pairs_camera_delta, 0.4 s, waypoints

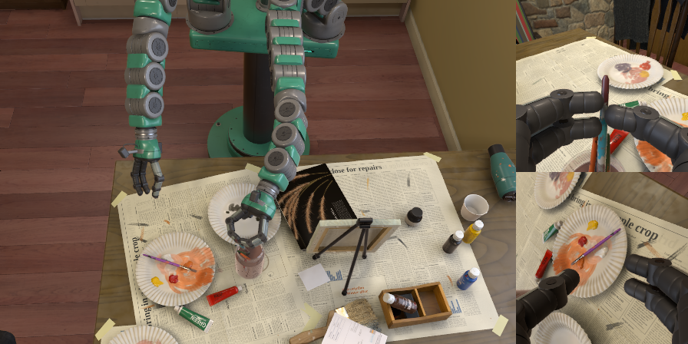R -305 52 1393, 1 98 20, -72 -13 68, 39, tips 0 -29 146, 12 28 147, -12 27 146. L -49 186 1286, -46 85 -26, -86 -35 37, 1, tips 0 11 130, 12 -7 130, -12 -7 130. Camera 1365, 3 -56 -83

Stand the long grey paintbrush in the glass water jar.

R: position x=+0 y=+1 z=+0 rotation rx=+0.2 ry=+0.0 rz=+0.0 grip=+1 thumb thumb_x=+0 thumb_y=+0 thumb_z=+0 index index_x=+0 index_y=+0 index_z=+0 middle middle_x=+0 middle_y=+0 middle_z=+0 | L: position x=-1 y=+6 z=+11 rotation rx=+0.0 ry=-0.1 rz=+0.0 grip=-1 thumb thumb_x=+0 thumb_y=-4 thumb_z=-3 index index_x=+0 index_y=+4 index_z=-2 middle middle_x=+0 middle_y=+3 middle_z=-1
